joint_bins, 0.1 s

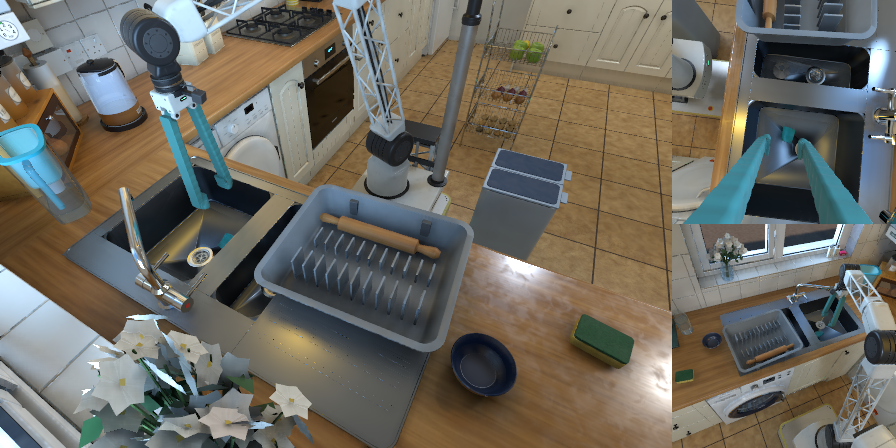R joints 21 15 88 0 76 69, 749 -266 982, 1 0 -100, 100 0 1, 70. Torso joints 170. Camera 1211 438 1633, -57 -36 -74, -49 87 -5

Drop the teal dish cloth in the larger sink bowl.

128 128 124 128 132 128 94 128
